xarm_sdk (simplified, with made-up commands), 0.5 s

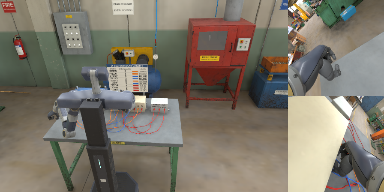R 515 -149 54, -2 5 -100, -1 -100 -5, 9, tips 14 30 106, 18 63 108, 6 45 64, -10 42 57, -22 41 52. L 277 575 78, 3 0 -100, -1 -100 0, 9, tips 17 -30 106, 18 -64 108, 7 -44 74, -10 -41 65, -21 -39 60. Base. Camera -1180 -468 1232, 86 8 -51, 8 -100 -3
right.set_servo_cartesian([514.7, -148.6, 54.3, -177.3, 1.4, -0.7])
right.set_gripper_position(76)
right.move_thumb(14.2, 30.0, 105.7)
right.move_index(17.9, 62.6, 108.4)
right.move_middle(6.4, 44.6, 63.6)
right.move_ring(-9.8, 41.6, 56.8)
right.move_little(-21.8, 41.3, 51.6)
left.set_servo_cartesian([277.0, 575.4, 78.2, 179.9, -1.5, -0.6])
left.set_gripper_position(84)
left.move_thumb(17.5, -29.7, 106.3)
left.move_index(18.0, -64.4, 107.6)
left.move_middle(6.7, -43.9, 74.1)
left.move_ring(-9.5, -40.7, 65.3)
left.move_little(-21.2, -38.8, 59.5)
base.move(0.0, 0.0, 0.0)

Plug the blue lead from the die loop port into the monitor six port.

right.set_servo_cartesian([442.6, -160.7, 90.5, -177.8, 0.4, -0.7])
right.set_gripper_position(83)
right.move_thumb(17.0, 29.5, 106.0)
right.move_index(17.3, 64.1, 107.5)
right.move_middle(6.4, 43.2, 72.7)
right.move_ring(-9.7, 40.2, 64.4)
right.move_little(-20.9, 37.9, 57.4)
left.set_servo_cartesian([276.5, 575.6, 78.4, 179.9, -1.5, -0.6])
left.set_gripper_position(81)
left.move_thumb(17.3, -29.9, 106.4)
left.move_middle(6.7, -43.6, 73.7)
left.move_ring(-9.5, -40.8, 64.9)
left.move_little(-20.9, -38.8, 59.5)
base.move(0.2, 0.0, 0.0)
